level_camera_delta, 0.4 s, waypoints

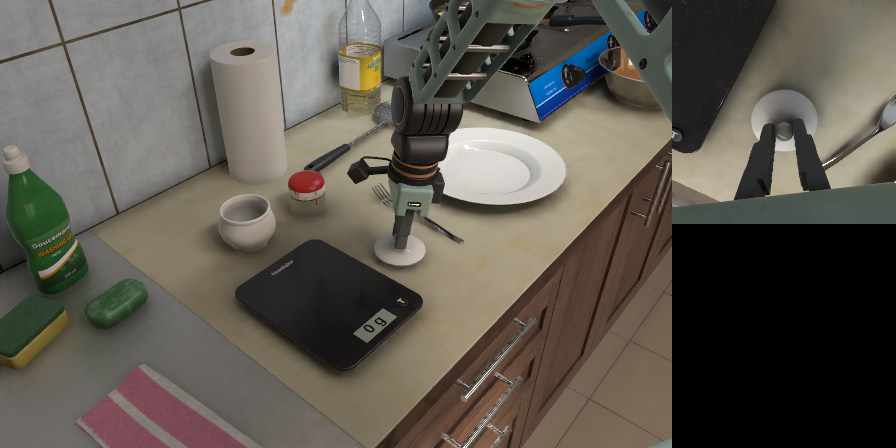R 72 562 703, -14 99 0, -4 0 100, 18. Camera 579, -2 59 80, 100 4 0

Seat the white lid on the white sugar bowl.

R484417502500500500482
